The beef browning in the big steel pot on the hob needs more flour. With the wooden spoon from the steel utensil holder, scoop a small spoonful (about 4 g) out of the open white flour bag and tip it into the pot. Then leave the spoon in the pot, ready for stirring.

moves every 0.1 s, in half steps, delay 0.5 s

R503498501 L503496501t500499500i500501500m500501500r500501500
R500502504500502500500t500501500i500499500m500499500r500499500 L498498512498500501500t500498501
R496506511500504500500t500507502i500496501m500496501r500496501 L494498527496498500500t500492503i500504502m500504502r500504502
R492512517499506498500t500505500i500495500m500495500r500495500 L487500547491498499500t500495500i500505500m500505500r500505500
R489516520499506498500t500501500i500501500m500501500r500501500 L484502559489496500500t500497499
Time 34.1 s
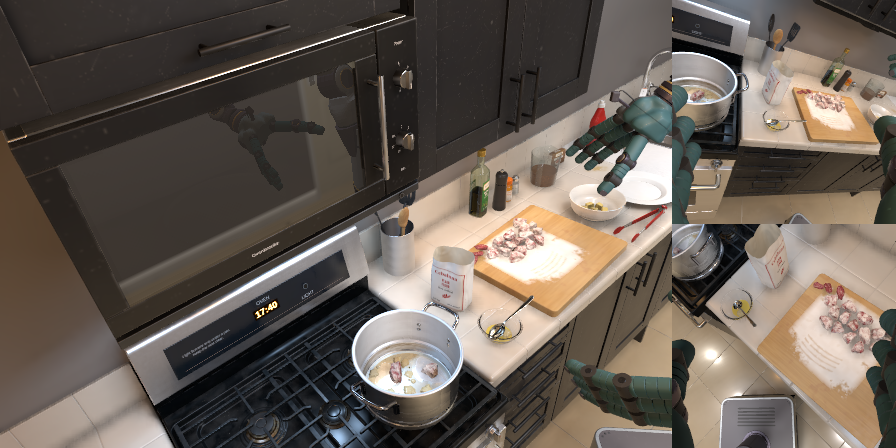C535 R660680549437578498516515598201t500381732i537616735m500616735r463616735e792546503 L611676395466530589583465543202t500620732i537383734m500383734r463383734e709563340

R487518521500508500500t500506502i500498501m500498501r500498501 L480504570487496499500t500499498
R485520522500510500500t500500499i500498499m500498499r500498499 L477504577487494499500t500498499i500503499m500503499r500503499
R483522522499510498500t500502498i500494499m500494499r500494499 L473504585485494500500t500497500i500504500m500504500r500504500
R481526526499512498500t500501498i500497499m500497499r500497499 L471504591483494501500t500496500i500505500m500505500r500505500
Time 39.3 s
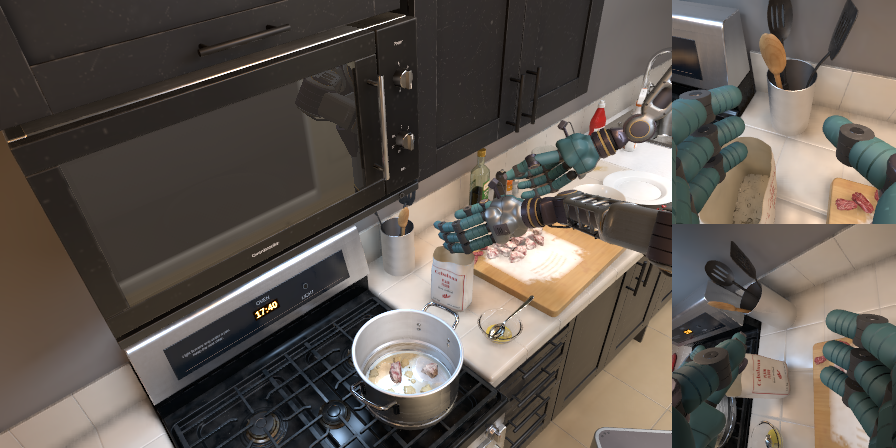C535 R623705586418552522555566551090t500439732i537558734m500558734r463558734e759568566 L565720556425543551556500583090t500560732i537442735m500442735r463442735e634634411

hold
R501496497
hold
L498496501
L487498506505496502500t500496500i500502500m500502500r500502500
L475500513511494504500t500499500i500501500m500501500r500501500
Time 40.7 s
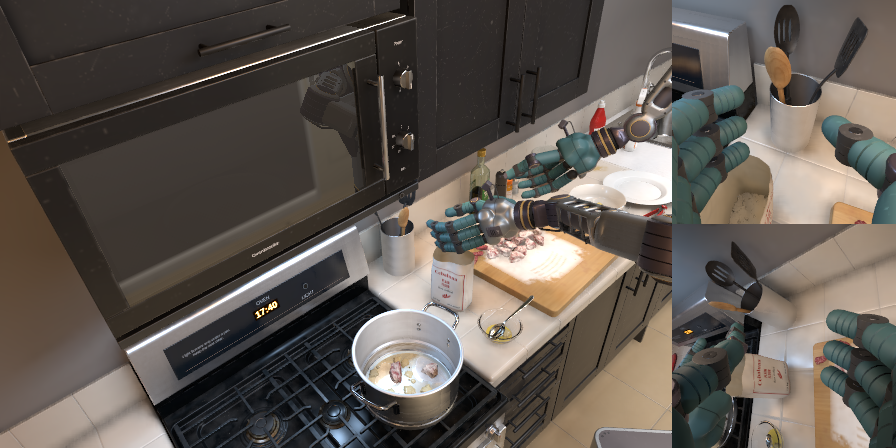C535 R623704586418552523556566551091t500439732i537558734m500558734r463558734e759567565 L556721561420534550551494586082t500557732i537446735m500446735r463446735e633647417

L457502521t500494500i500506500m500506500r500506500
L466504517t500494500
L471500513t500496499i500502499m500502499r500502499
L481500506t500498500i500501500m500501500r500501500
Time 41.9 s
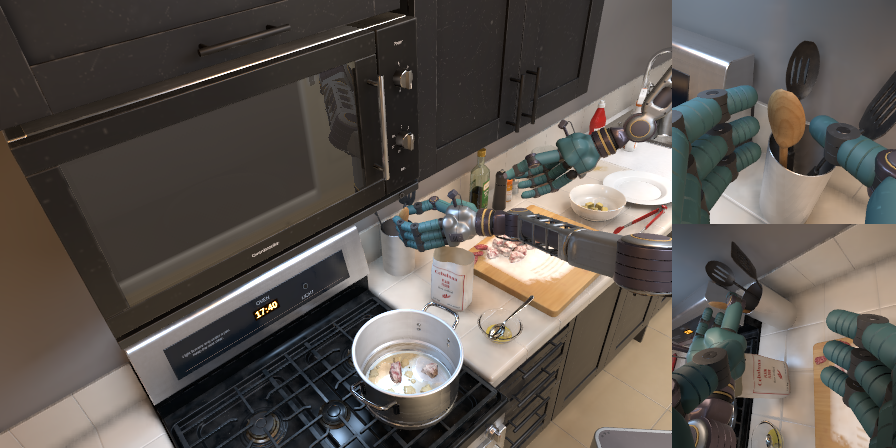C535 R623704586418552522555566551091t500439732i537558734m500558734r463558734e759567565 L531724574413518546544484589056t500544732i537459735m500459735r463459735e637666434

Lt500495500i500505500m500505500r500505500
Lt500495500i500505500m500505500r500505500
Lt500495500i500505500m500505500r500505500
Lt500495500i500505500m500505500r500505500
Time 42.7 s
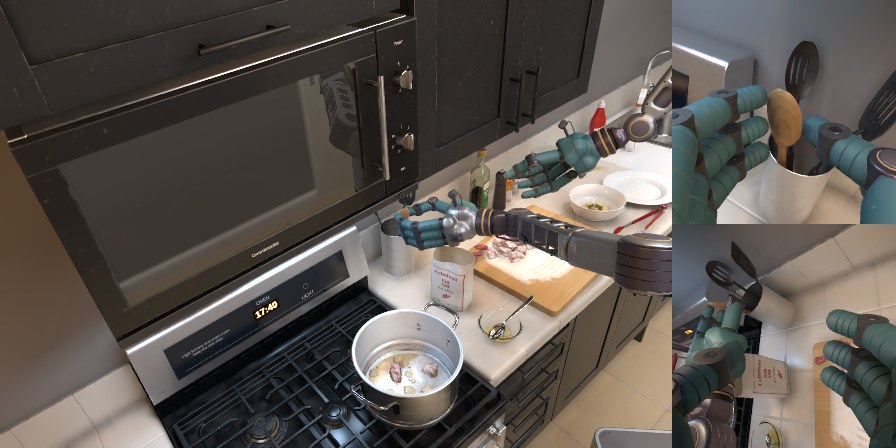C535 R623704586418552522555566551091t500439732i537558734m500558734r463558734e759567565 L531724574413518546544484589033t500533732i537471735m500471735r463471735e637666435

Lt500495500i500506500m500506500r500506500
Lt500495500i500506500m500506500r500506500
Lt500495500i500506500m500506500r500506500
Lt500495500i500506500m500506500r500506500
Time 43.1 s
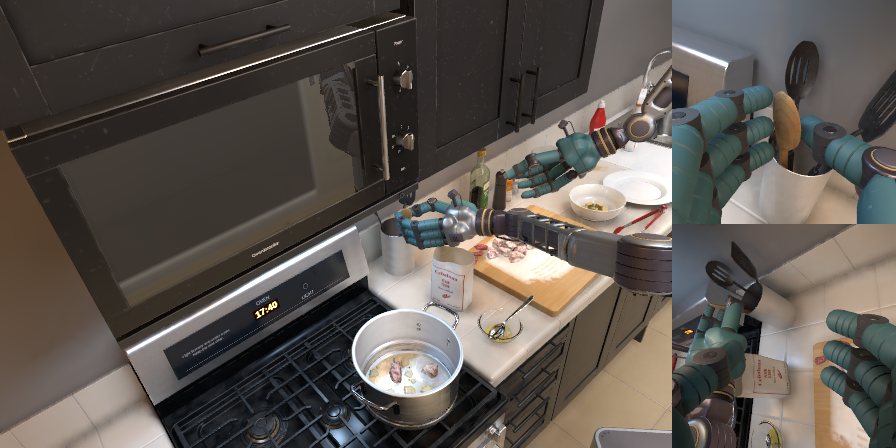C535 R623704586418552522555566551091t500439732i537558734m500558734r463558734e759567565 L531724574413518546544484589022t500527732i537477735m500477735r463477735e637666435

Lt500495501i500505500m500506500r500506500
Lt500500501i500501499m500501499r500501499
Lt500495497i500502498m500503498r500503498
Lt500488494i500505498m500506497r500506497
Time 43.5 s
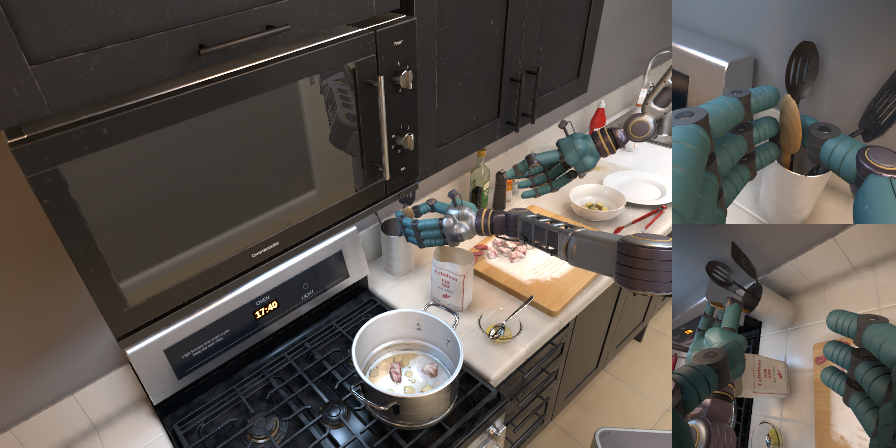C535 R623704586418552522555566551091t500439732i537558734m500558734r463558734e759567565 L531724574413518546544484589009t500521732i537485735m500484735r463484735e637666435

Lt500483491i500508497m500509496r500509496
Lt500485493
Lt500485494m500510497
Lr500509497
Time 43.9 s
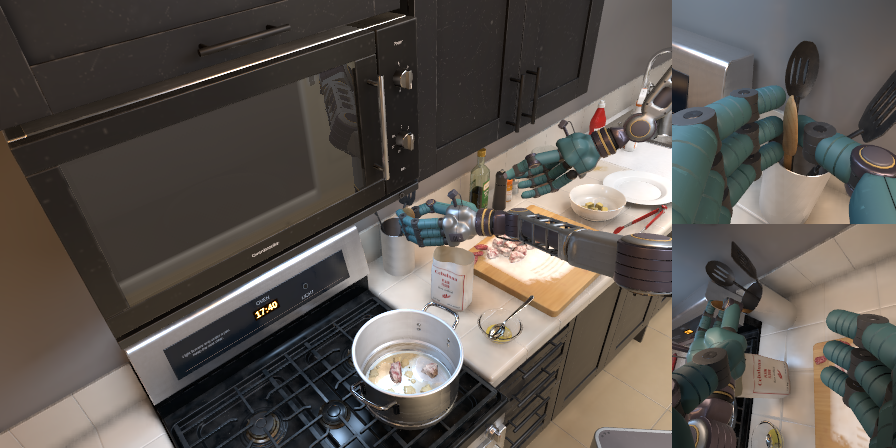C535 R623704586418552522555566551091t500439732i537558734m500558734r463558734e759567565 L531724574413518546544484589003t500519733i537490735m500488735r463488735e637666435

hold
hold
L501478497
L500460496
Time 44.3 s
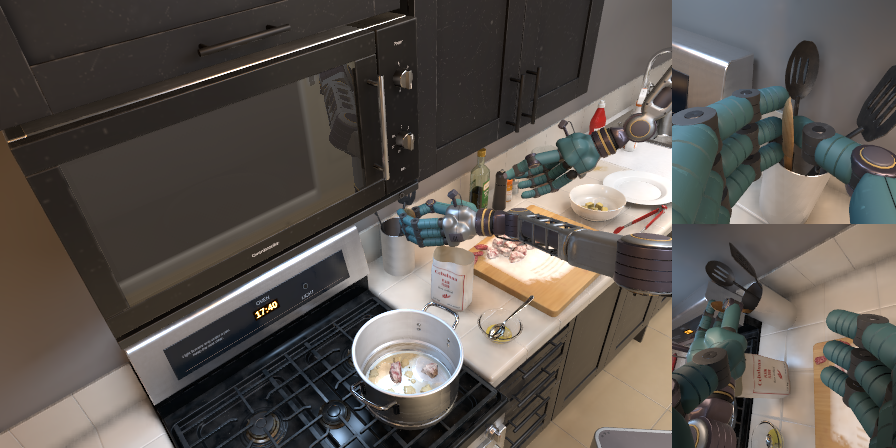C535 R623704586418552522555566551091t500439732i537558734m500558734r463558734e759567565 L531724574413518546544484589000t500516731i537493733m500488734r463489734e637666435

L499440494503502501500
L501430491503502503500
L504416485508504508500
L513406479512506512500e487484460
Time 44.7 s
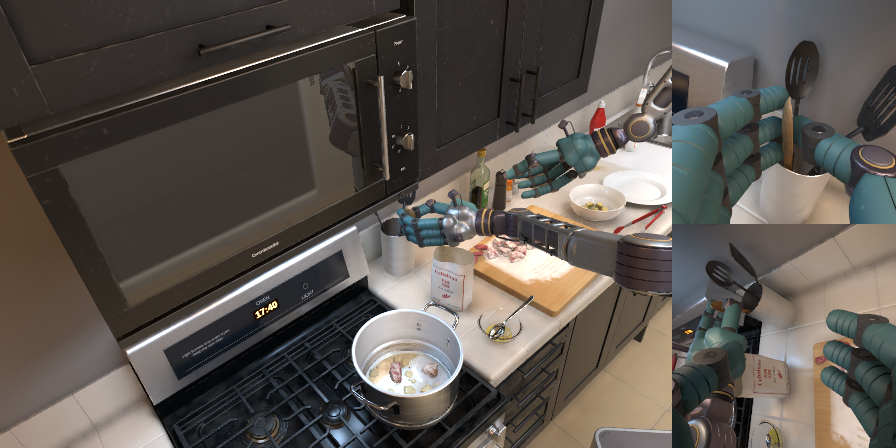C535 R623704586418552522555566551091t500439732i537558734m500558734r463558734e759567565 L531724574413518546544484589000t500516731i537493733m500488735r463488735e637666435

L521404463514506518500
L531410450518508523500
L540416437520508526500
R503496497 L549430431520510526500
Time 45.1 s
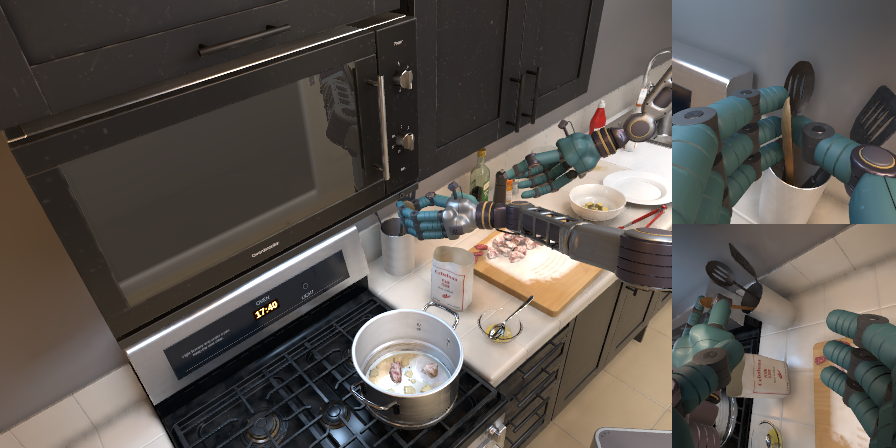C535 R623704586418552522555566551091t500439732i537558734m500558734r463558734e759567565 L531713573413515547545484588000t500516731i537493733m500489735r463489735e635658431

R500498496497502503500t500503500i500498500m500498500r500498500 L553442431521510524500
R500500496494504507500t500502500 L550458433521508519500
R498504494492506508500t500503500 L530478444522504501500
R496506495491506510500t500508499i500496500m500496500r500496500 L511496454521502482500
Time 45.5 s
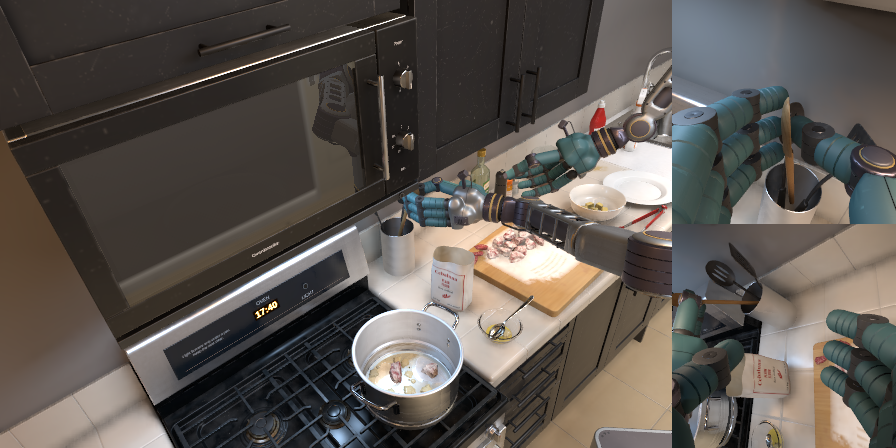C535 R623704586418552522555566551091t500439732i537558734m500558734r463558734e759567564 L535696568414503551550482585000t500516731i537493733m500489735r463489735e633655420

R492506492490508513500t500501500i500499500m500499500r500499500 L499504461520502472500
R495508493488508514500t500506500i500496500m500496500r500496500 L497508462519502468500
R493508490487510514500t500500501i500498500m500498500r500498500 L499508461519502468500
R494510492487510514500t500503500 L497504458519502468500
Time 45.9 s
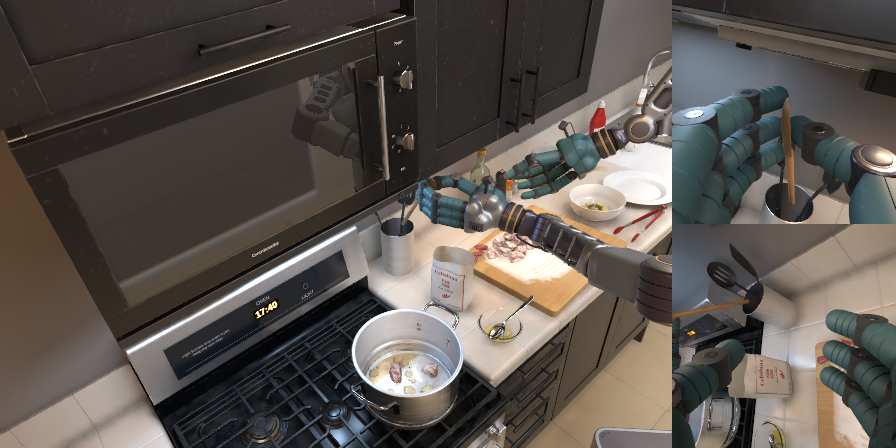C535 R623704586417551522555568549088t500440732i537557734m500557734r463557734e759568566 L545684554418485556558479579000t500516731i537493733m500489735r463489735e630656403

R492510491486512517500t500501500i500498500m500498500r500498500 L498506460519504468500
R491508493486512517500t500504500 L496506460519502468500
R486506493486514517500t500501500i500498500m500498500r500498500 L496510465519502468500
R480502493486514517500t500503500i500498500m500498500r500498500 L494508466519502468500
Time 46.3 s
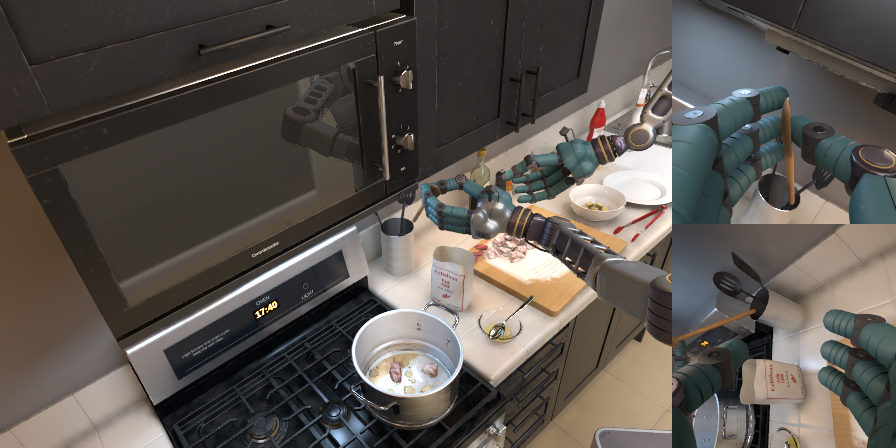C535 R621706585414546523551575541082t500444732i537555735m500555735r463555735e759574573 L546686546417492555553459574000t500516731i537493733m500489735r463489735e630657393

R475498491485516515500t500508498i500495499m500495499r500495499 L494510466516504467500
R470494491487518514500t500503500i500495500m500495500r500495500 L493510464516504467500
R467488490488520512500t500503500i500498500m500498500r500498500 L491510465519502468500
R465488489488520512500t500500501i500499501m500499501r500499501 L490514467519502468500
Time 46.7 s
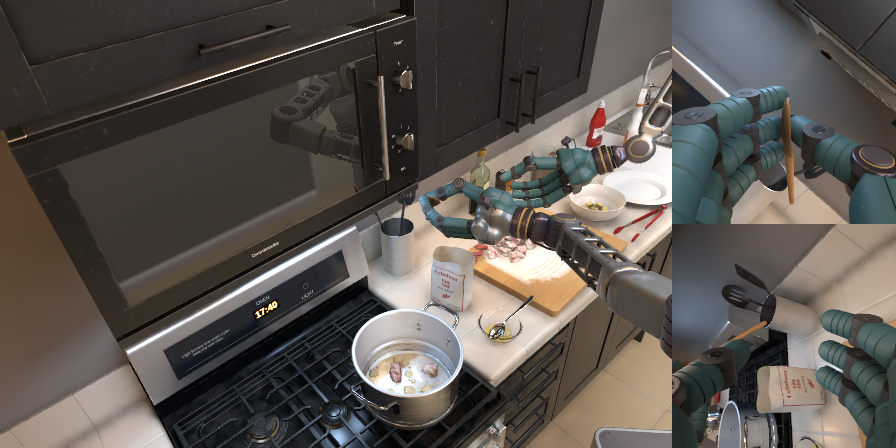C535 R619709584412539526546584528077t500447732i537552735m500552735r463552735e758584583 L545688539417504556542438566000t500516731i537493733m500489735r463489735e630657382

R460484489487520510500t500501500i500499500m500499500r500499500 L488514468518502466500
R460484487489520509500t500505499i500496499m500496499r500496499 L489514470516504467500
R460480487490520507500t500500501i500499500m500499500r500499500 L491514469516504467500
R461480484490520507500t500504500i500498500m500498500r500498500 L491514469517504469500
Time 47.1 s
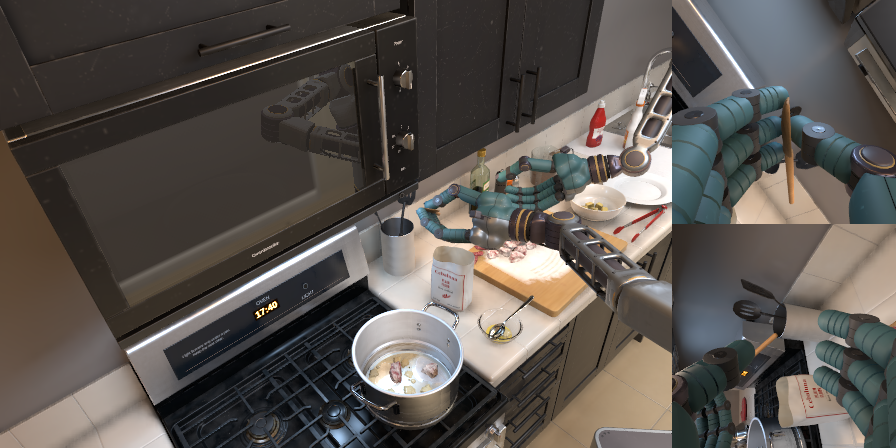C535 R613709583411532533538592512067t500452731i537548734m500548734r463548734e751597592 L543692532421517559524420555000t500516731i537493733m500489735r463489735e632657371

R463480485492518506500t500501500 L488514468517502469500
R470484485491516504500t500503499 L489516470517502469500
R472484490493514505500t500509498i500495499m500495499r500495499 L491514473516502471500
R476486489493514505500t500502500i500496500m500496500r500496500 L492510475513502475500
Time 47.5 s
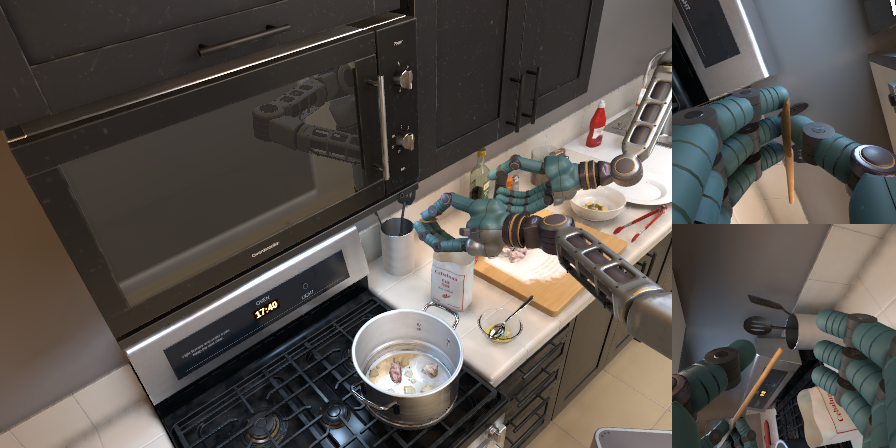C535 R604707582415530543533595499063t500454731i537546734m500546734r463545734e740603594 L541696526428527563505410544000t500516731i537493733m500489735r463489735e634656364

R480488489495512504500t500500501i500496500m500496500r500496500 L494508481510502478500
R483488490494510502500t500502500i500499500m500499500r500499500 L495506483507502482500
R486490493496508502500t500510498i500496499m500496499r500496499 L496506485507502486500
R488490492497506503500t500499500i500501500m500501500r500501500 L499502487506500489500
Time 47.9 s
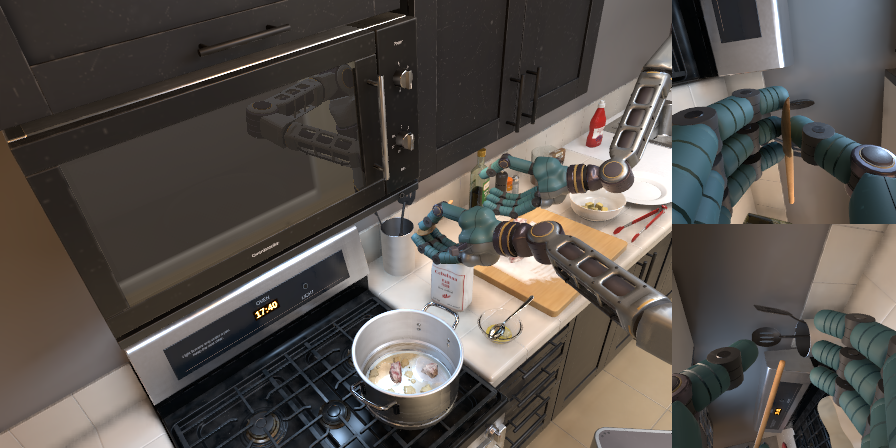C535 R597704580420531551529595489060t500456731i537545734m500545734r463545734e730607593 L539701521435534568485407533000t500516731i537493733m500489735r463489735e636654358

R495494493t500504499i500497500m500497500r500497500
Rt500496502i500500501m500500501r500500501 L502496495
Rt500501500
R503496497500500500500t500497501i500499500m500499500r500499500
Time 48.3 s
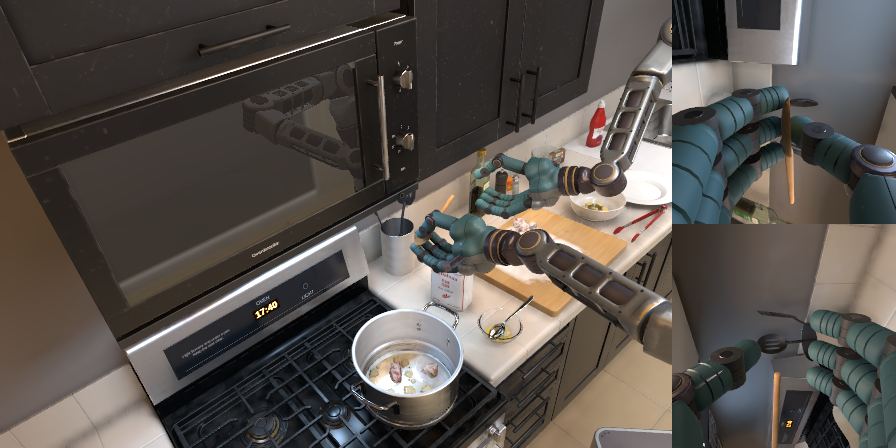C535 R593702579423531556526595483053t500459731i537540734m500540734r463540734e725609592 L537703518441538572473407526000t500516731i537493733m500489735r463489735e637650357

Ri500499500m500499500r500499500
hold
R496496495499498498500t500500501
R485494496498496496500t500503500i500499500m500499500r500499500
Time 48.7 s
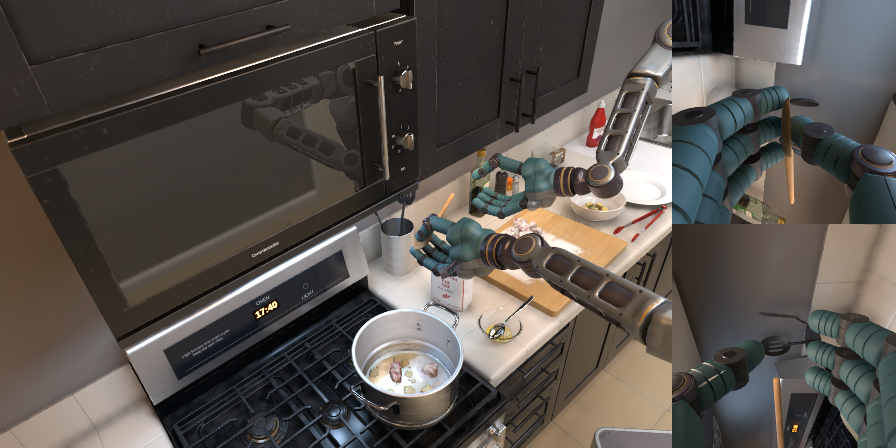C535 R591702578424531558524595481048t500462731i537539734m500539734r463539734e722610592 L537704516443539573468408524000t500516731i537493733m500489735r463489735e637647356

R472494495498496494500t500502500i500498500m500498500r500498500
R460494493495494493500t500503499
R450496489494492492500t500509497i500496499m500496499r500496499 Lt500487494i500506497m500510495r500509496
R441496488493490490500t500502500i500496500m500496500r500496500
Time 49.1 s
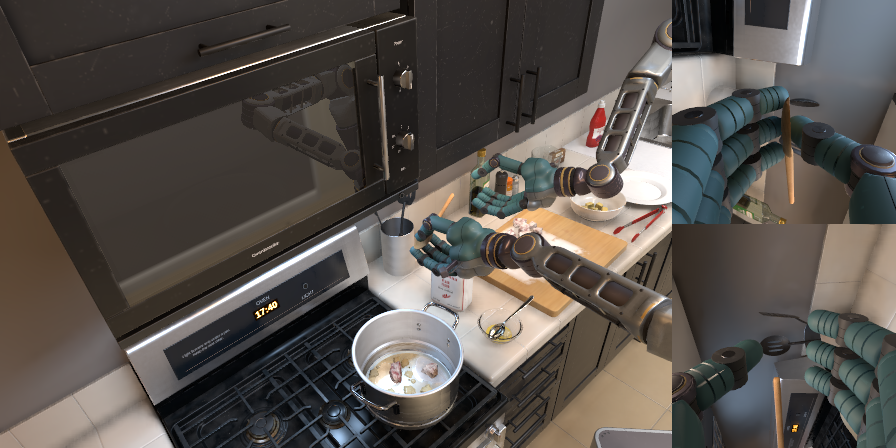C535 R591702578424531558524595481049t500461731i537538734m500538734r463538734e722610592 L537704516443539573468408524000t500516731i537493733m500489735r463489735e637647356

R439494478493490490500t500502501i500496500m500496500r500496500
R442494466494492492500i500497501m500497501r500497501
R452494455496494495500t500505499i500498500m500498500r500498500
R464494450t500501500i500499500m500499500r500499500
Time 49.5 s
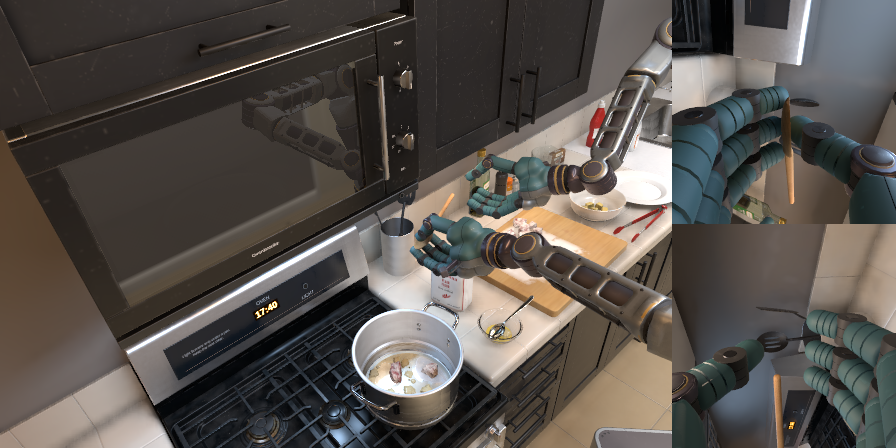C535 R584702577424535554529594480045t500463731i537536734m500536734r463536734e720609590 L537704516443539572468408524000t500516731i537493733m500489735r463489735e637647356

R474494455
R481496460500498500500t500505498i500496499m500496499r500496499
R484496468t500501500i500498500m500498500r500498500
R488496472t500503501i500496500m500496500r500496500
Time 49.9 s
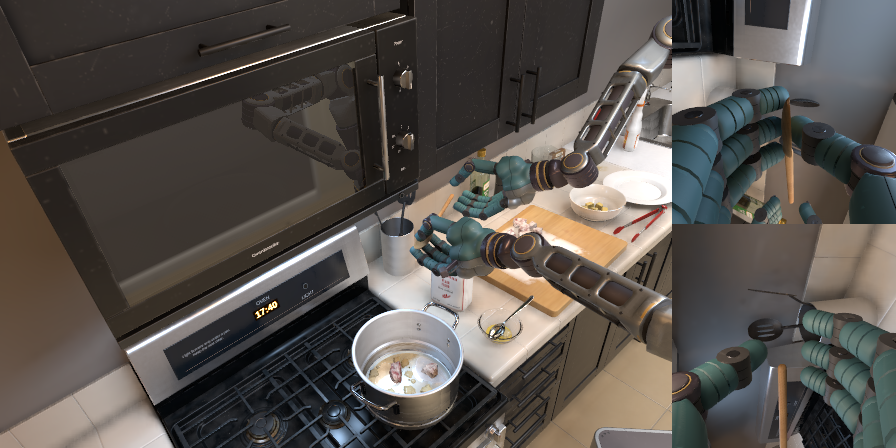C535 R573702573424542549535591478038t500466732i537532734m500532734r463532734e716608588 L537704516443539572468408524000t500516731i537493733m500489734r463489735e637647356

R492496482t500498501i500501500m500501500r500501500
Rt500507498i500496499m500496499r500496499
Rt500501500i500499500m500499500r500499500
Rt500504499
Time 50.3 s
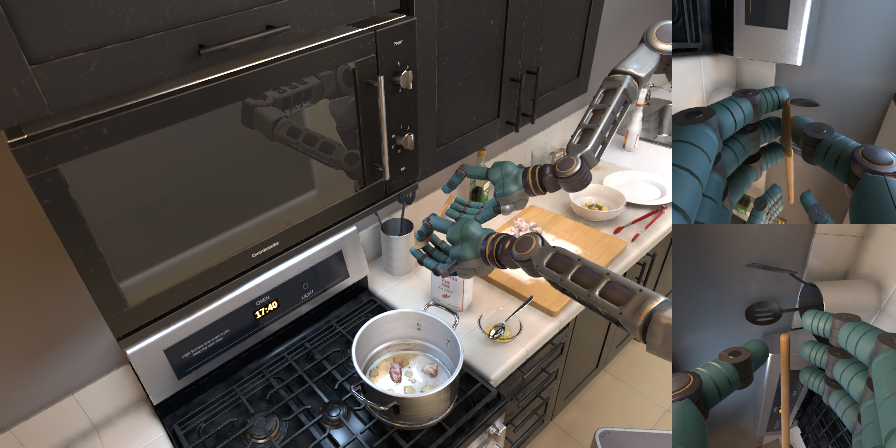C535 R566702564423543548537590478031t500470730i537530734m500530734r463530734e707611585 L537704516443539573468408524000t500516731i537493733m500489734r463489735e637647356

Rt500510497i500495499m500495499r500495499
Rt500499502i500499501m500499501r500499501
R501496497t500501500i500499500m500499500r500499500
Rt500497502i500500501m500500501r500500501
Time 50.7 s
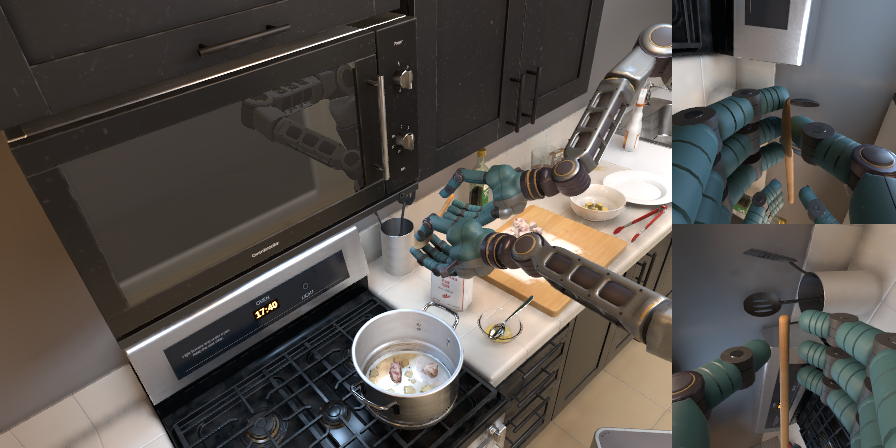C535 R564702561423543548537590478029t500471731i537528734m500528734r463528734e705611584 L537704516443539573468408524000t500516731i537493733m500489734r463489735e637647356

Rt500502501i500496500m500496500r500496500
hold
Rt500504500i500495500m500495500r500495500
Rt500504500i500496500m500496500r500496500
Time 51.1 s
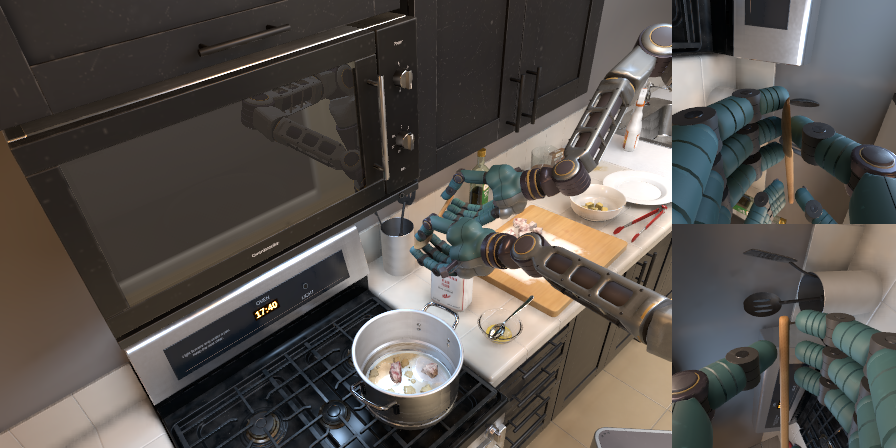C535 R564702561423543547537590478021t500476730i537525734m500525734r463525734e706611584 L537704516443539573468408524000t500516731i537493733m500489734r463489735e637647356

Rt500504500i500496500m500496500r500496500
Rt500504500i500495500m500495500r500495500
Rt500504500
Rt500499500i500501500m500501500r500500501
Rt500506498i500498499m500498499r500498499
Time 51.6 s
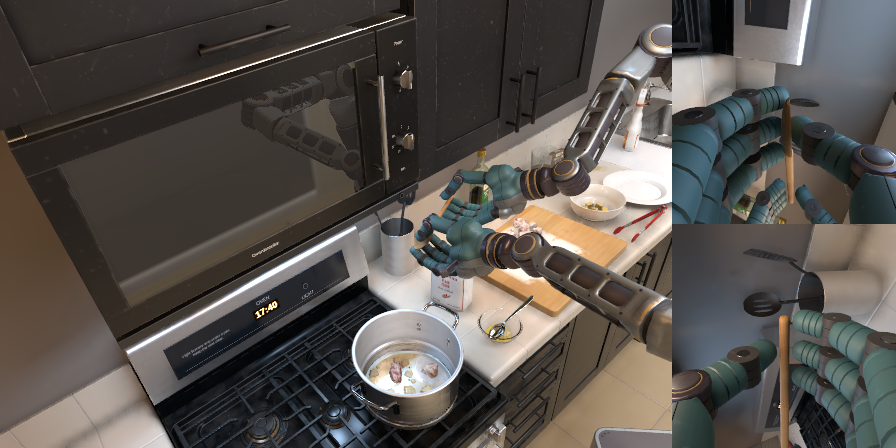C535 R564702561423543548537590478014t500478731i537521734m500521734r463521734e705611584 L537704516443539573468408524000t500516731i537493733m500489734r463489735e637647356

Rt500513494i500494497m500494497r500494497
Rt500517492i500491496m500491496r500491496
Rt500516493
Ri500491497m500491497
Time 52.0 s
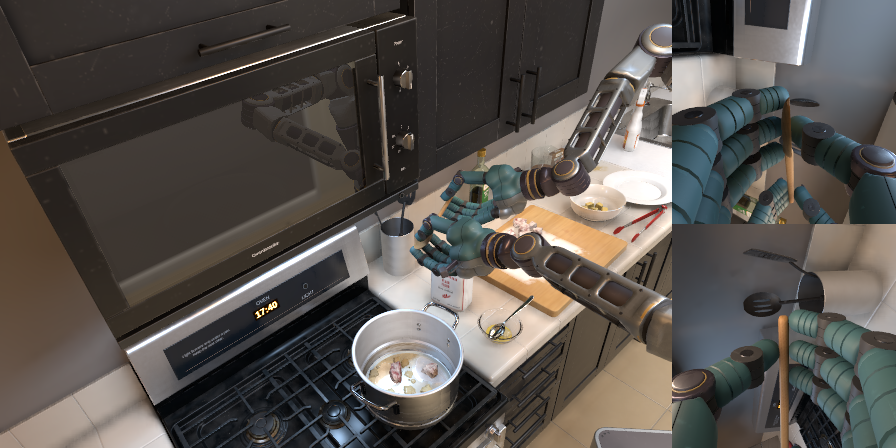C535 R564702561423543548537590478009t500480732i537517735m500518735r463517735e706611584 L537704516443539573468408524000t500516731i537493733m500489734r463489735e637647356

R503496497500498500500
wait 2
R501496497500500500500
hold
Lt500493498i500503499m500505498r500505498
Lt500499500i500500501m500501500r500501500
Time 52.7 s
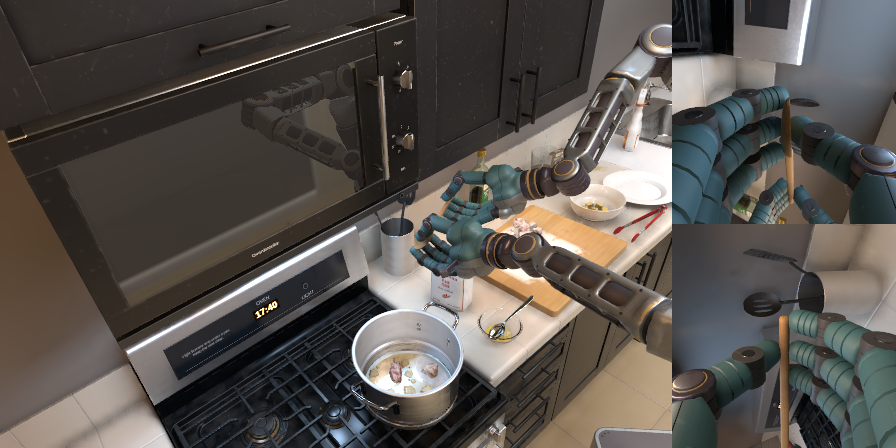C535 R564703561423543547537590478006t500482731i537517734m500517734r463516734e706611584 L537704516443539573468408524000t500516731i537493733m500489734r463489735e637647356

Lt500501500i500499500m500499500r500499500
Lt500502500i500499500m500499500r500498500
R503494497 Lt500502499i500498499m500498499r500498499
Lt500503499i500497499m500497499r500498499
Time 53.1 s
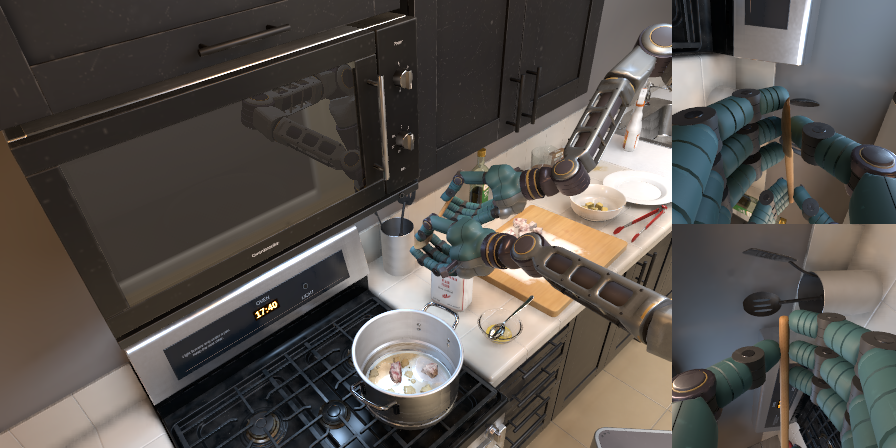C535 R564703561423543547537590478006t500482731i537517734m500517734r463516734e706611584 L537704516443539573468408524000t500516731i537493733m500489734r463489735e637647356

Lt500509500i500488500m500490500r500490500
Lt500512501i500483501m500487500r500486500
Lt500509501
Li500492501
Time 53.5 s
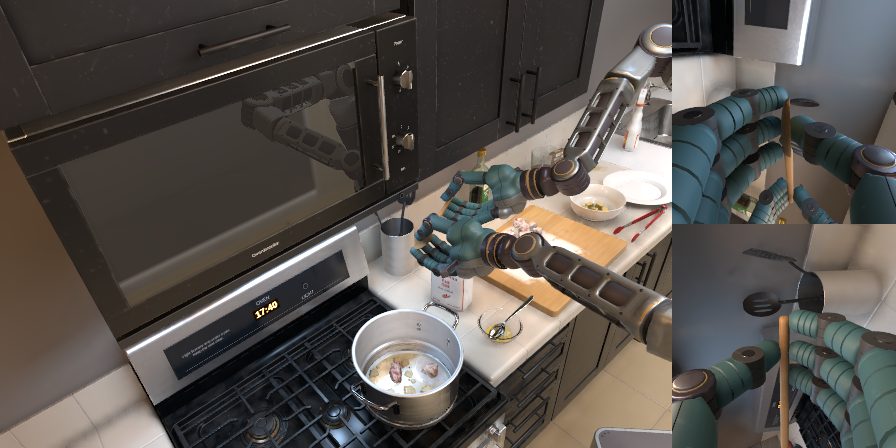C535 R564703561423543547537590478006t500482731i537517734m500517734r463516734e706611584 L537704516443539573468408524004t500519731i537491734m500487735r463487735e637647356

hold
hold
L502494488t500503500i500496500m500497500r500497500
L502490473
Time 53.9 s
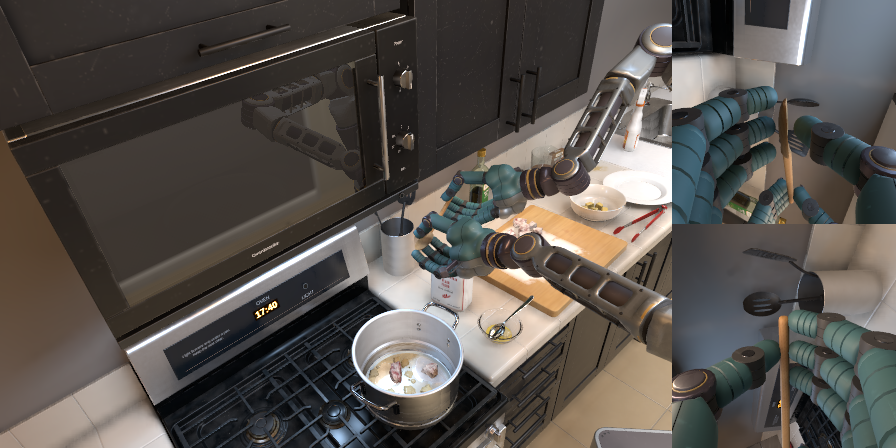C535 R564702561423543547537590478006t500482731i537516734m500517734r463516734e706611584 L537704516443539573468408524026t500529732i537476734m500474734r463474734e637647356

L502484454t500505500i500495500m500495500r500495500
L501478436
R503496501503498501500 L501464426496498500500t500505500i500495500m500495500r500495500e525432467
R501498513505494502500e507512512 L499446422490496498500e533388481
R501500528510488502500e519514520 L498424425484490498500t500505500i500495500m500495500r500496500e540360498
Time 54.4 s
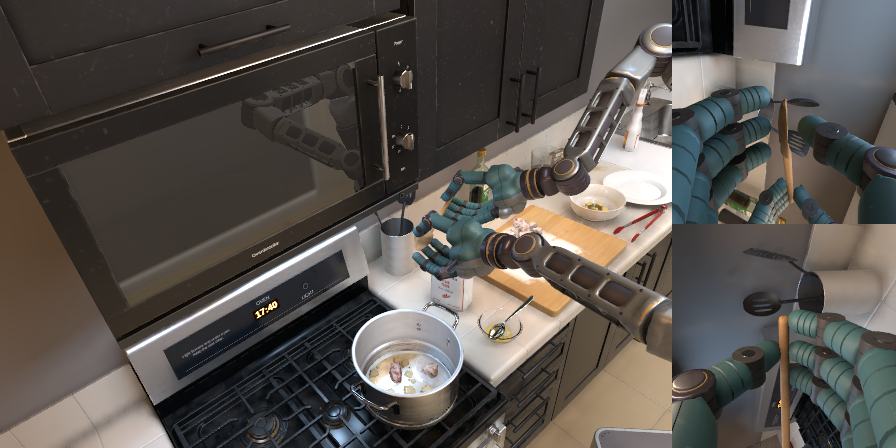C535 R564703561423543547537590478006t500482731i537516734m500517734r463516734e706611584 L537704515443539572468408524032t500532732i537471734m500471734r463471734e638647355

R502502540513482501500 L499414431479488496500t500504500r500497500e544356512
R500502550519478503500 L498408435477486497500t500505500i500495500m500495500r500495500e550354524
R497502558521474504500 L498408435476486495500t500504500e554354535
R496506561521470504500 L497408432476484495500t500505500i500496500m500495500r500495500e557370536
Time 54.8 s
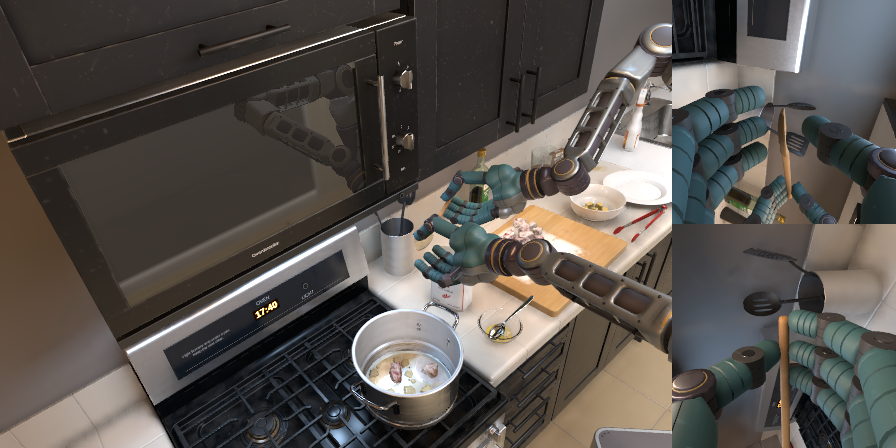C535 R564702562423543547537590479006t500482731i537516734m500517734r463516734e706611584 L536700505442539572468408524041t500536732i537467734m500467734r463466734e641641348

R496502561524468505500 L498404434477484497500t500504500i500496500m500496500r500496500e552396530
R499504555524468505500 L498406434475486498500t500505500i500495500m500495500r500496500e543424523
R499504548524468505500 L496410434475486498500t500504500i500496500m500496500r500496500e535444520
R498502540522470506500 L496416439479486496500t500505500i500496500m500496500r500496500e526458519
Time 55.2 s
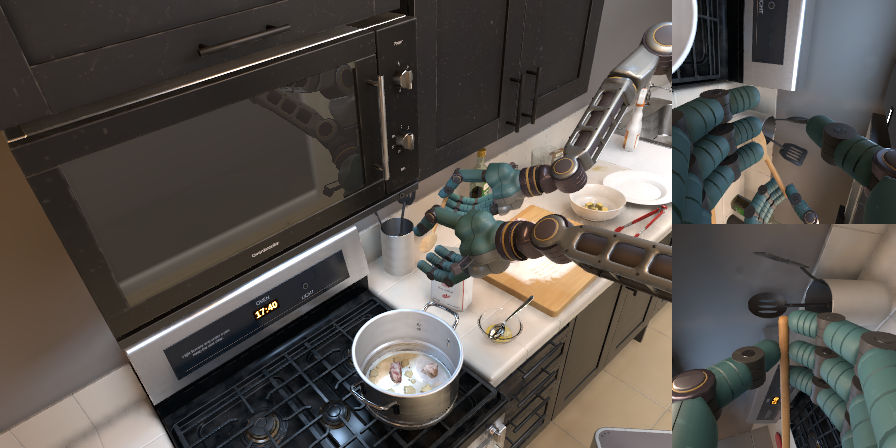C535 R563703570417537541538592494006t500482731i537516734m500517734r463516734e714612590 L535683488437549561464413533053t500542732i537460734m500461734r463461735e653608347

R498502531522470506500 L496426445481486497500t500504500i500496500m500496500r500496500e519468518
R499500524520472507500 L497434451484488498500t500505500i500496500m500496500r500496500
R500500520518474506500 L497442458487490499500t500505500i500496500m500496500r500495500
R497498514513476505500 L498450464489492500500t500505500i500496500m500496500
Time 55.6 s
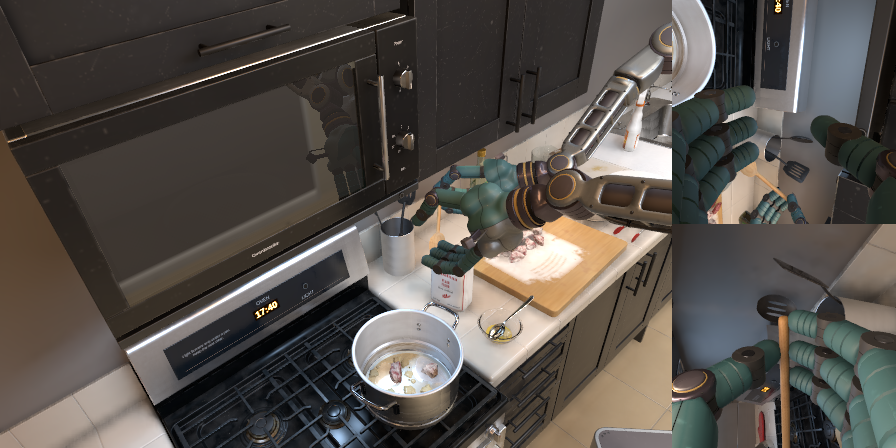C535 R561704582408528528534592517006t500482731i537516734m500517734r463516734e725616596 L534665475433558546459419543064t500547732i537455734m500455734r463456735e664590351

R498498512512480503500 L498456466491492499500t500505500i500495500m500495500r500495500
R501498508511484504500 L501470476493494499500
R501496506509488505500 L500482485m500498500
R502498504506492504500 L502494495498498501500r500499500
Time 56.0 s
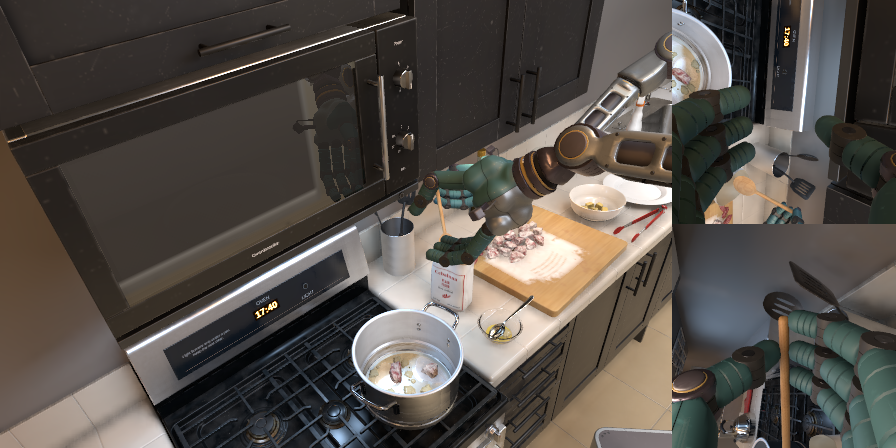C535 R560705587404523515527590535006t500482731i537516734m500517734r463516734e732622601 L533653465431564534454425548072t500551732i537451734m500451734r463451735e668585352

hold
Rt500515494i500492497r500491496
hold
hold
